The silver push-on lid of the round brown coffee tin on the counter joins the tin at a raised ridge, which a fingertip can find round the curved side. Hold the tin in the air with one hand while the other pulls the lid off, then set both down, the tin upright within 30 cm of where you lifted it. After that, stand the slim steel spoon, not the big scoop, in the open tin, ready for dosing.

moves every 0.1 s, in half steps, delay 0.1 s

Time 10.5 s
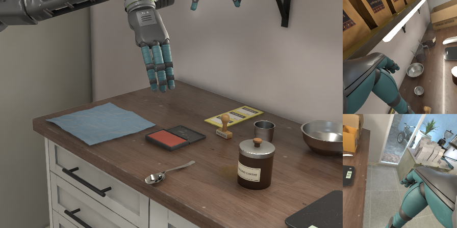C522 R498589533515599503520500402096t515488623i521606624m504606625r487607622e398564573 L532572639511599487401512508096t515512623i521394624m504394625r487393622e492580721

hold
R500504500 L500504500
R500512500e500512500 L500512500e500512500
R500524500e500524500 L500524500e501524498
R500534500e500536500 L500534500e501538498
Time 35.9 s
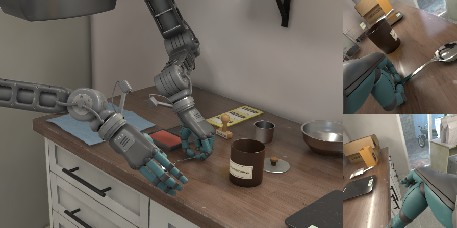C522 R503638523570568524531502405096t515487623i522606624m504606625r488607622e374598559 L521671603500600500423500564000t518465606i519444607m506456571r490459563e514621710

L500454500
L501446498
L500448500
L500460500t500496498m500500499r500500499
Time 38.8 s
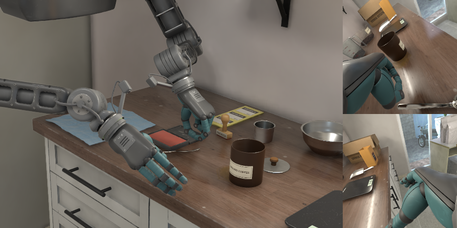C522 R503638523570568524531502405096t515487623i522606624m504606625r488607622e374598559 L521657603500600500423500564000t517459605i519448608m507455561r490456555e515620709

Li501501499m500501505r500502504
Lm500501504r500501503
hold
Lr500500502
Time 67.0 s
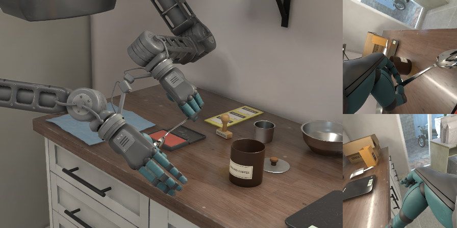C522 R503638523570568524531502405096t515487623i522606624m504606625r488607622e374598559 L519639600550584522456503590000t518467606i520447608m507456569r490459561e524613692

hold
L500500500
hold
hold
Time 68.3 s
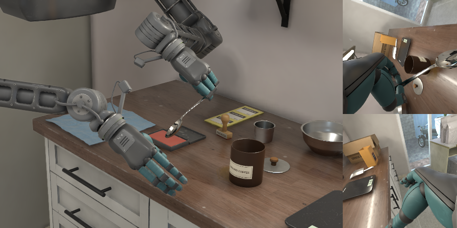C522 R503638523570568524531502405096t515487623i522606624m504606625r488607622e374598559 L531620596557578525455504589000t518467606i520447608m507456569r490459561e531604684

L571438472505496487500
L576452468506496485500
L584470466508496481500
L588484463507496479500
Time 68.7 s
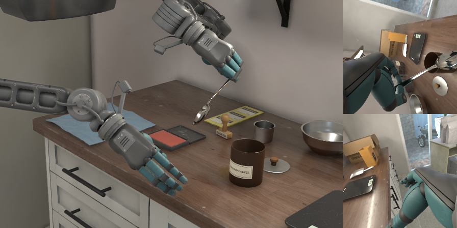C522 R503638523570568524531502405096t515487623i522606624m504606625r488607622e374598559 L547608590564571530453505588000t518467606i520447608m507456569r490459561e535596678

L584496466506498480500
L575500470504498484500
L555502477504498488500e508480489
L535500485502500492500
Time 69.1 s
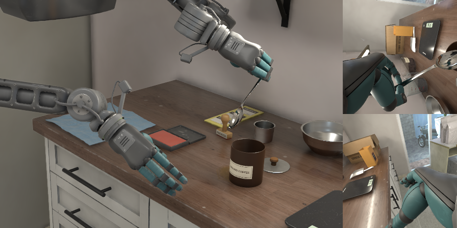C522 R503638523570568524531502405096t515487623i522606624m504606625r488607622e374598559 L564606583572560535451507587000t518467606i520447608m507456569r490459561e537592674

L515500492
L505502498t501498499i500503498m500500499
hold
hold
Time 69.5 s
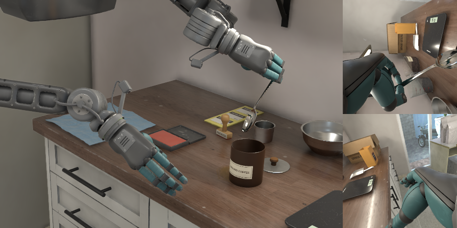C522 R503638523570568524531502405096t515487623i522606624m504606625r488607622e374598559 L567606582573558535452508587000t518467607i520447608m507456568r490459561e537591674

L499506502499498497500
L499514502498496495500
L499530502497494489500
L499544502498494487500
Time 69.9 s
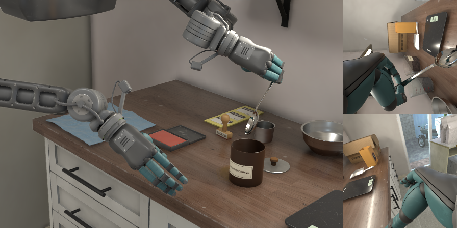C522 R503638523570568524531502405096t515487623i522606624m504606625r488607622e374598559 L567608582574557536450510586000t518466607i520447608m507456568r490459561e536592674

L497560501497494489500
L496568500497496494500
L496574498
L498570499
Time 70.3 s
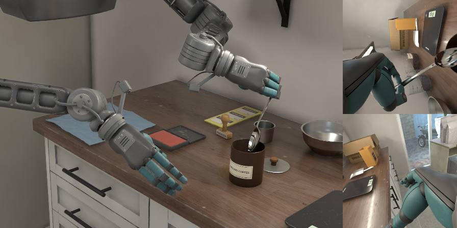C522 R503638523570568524531502405096t515487623i522606624m504606625r488607622e374598559 L567621582576552538448515584000t518466607i520447608m507456568r490459561e532597674

L499562497
L498552499e490508497
L498538499
L500522500500500500500
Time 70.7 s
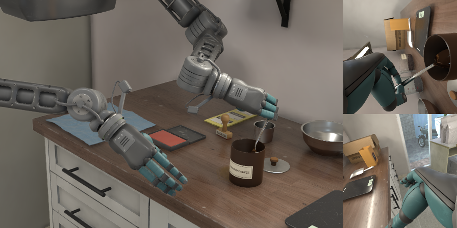C522 R503638523570568524531502405096t515487623i522606624m504606625r488607622e374598559 L566633582576552538448515584000t518466607i520447608m507456568r490459561e530600674

L500514500
L499508497
hold
hold
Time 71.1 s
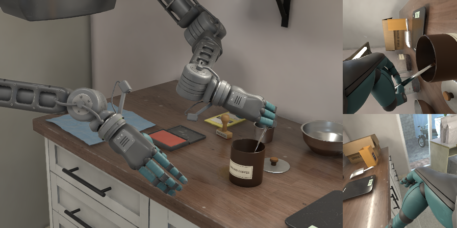C522 R503638523570568524531502405096t515487623i522606624m504606625r488607622e374598559 L566636582576552538448515584000t518467607i520447608m507456568r490459561e529600673

hold
L502500501t500499499i500502500
Lt500500499i500501500
L501500503t500502500i500498500
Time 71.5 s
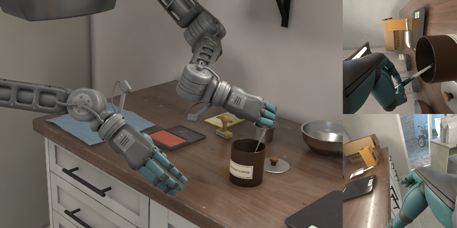C522 R503638523570568524531502405096t515487623i522606624m504606625r488607622e374598559 L566636582576552538448515584000t518467607i519447608m507456568r490459561e529600673

Lt500505500i500495499
L496496500t500510500i499486500m500500502r500500501
L488488493t499509501i498487500m500500504r500501503
L475476487t499503499m500500505r500501504
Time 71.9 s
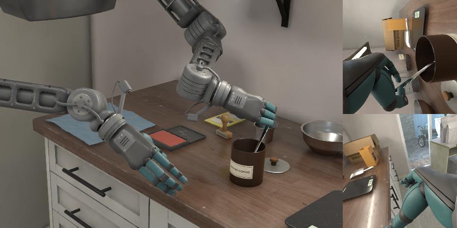C522 R503638523570567524531502405096t515487623i522606624m504606625r488607622e374598559 L566635582576552538448515584013t518475607i519437608m507456569r490459562e529600673

L468462483t499499499
L463446480m500500502r500500502
L459434478
L459432480
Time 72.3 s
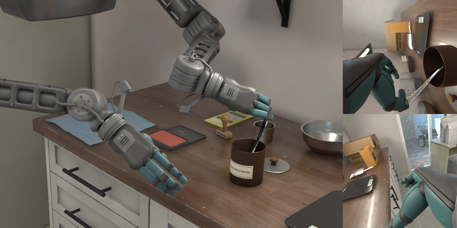C522 R503638523570568524531502405096t515487623i522606624m504606625r488607622e374598559 L559626578576552538448515584016t517475606i518432608m507456573r490460566e528598669

L464436483
L474452489m500500501
L486470492e503486486
L493486496
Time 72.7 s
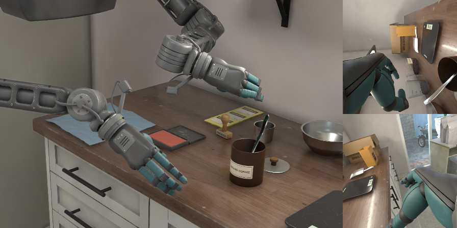C522 R503638523570568524531502405096t515487623i522606624m504606625r488607622e374598559 L553615575576552538448515584016t517475606i518432608m507457574r490460566e527595665

hold
hold
hold
L500500500
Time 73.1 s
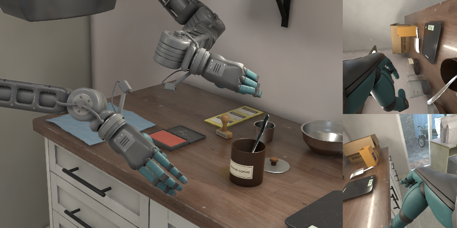C522 R503638523570568524531502405096t515487623i522606624m504606625r488607622e374598559 L552614575576552538448515584016t517475606i518432608m507457574r490460566e527595664

hold
hold
hold
hold
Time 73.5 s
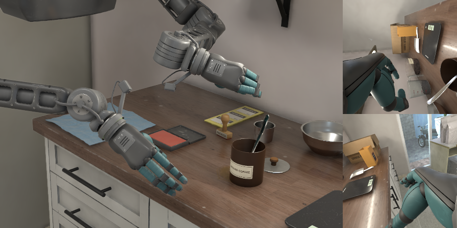C522 R503638523570568524531502405096t515487623i522606624m504606625r488607622e374598559 L552614575576552538448515584016t517475606i518432608m507457574r490460566e527595664

hold
hold
hold
hold
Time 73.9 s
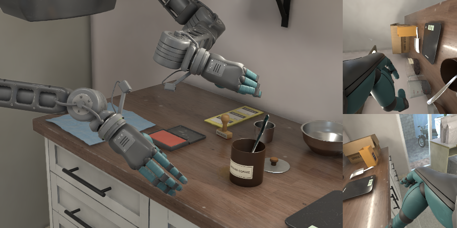C522 R503638523570568524531502405096t515487623i522606624m504606625r488607622e374598559 L552614575576552538448515584016t517475606i518432608m507457574r490460566e527595664

hold
hold
hold
hold
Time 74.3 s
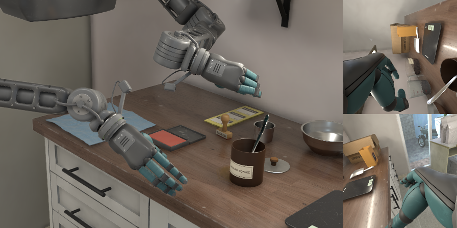C522 R503638523570568524531502405096t515487623i522606624m504606625r488607622e374598559 L552614575576552538448515584016t517475606i518432608m507457574r490460566e527595664

done
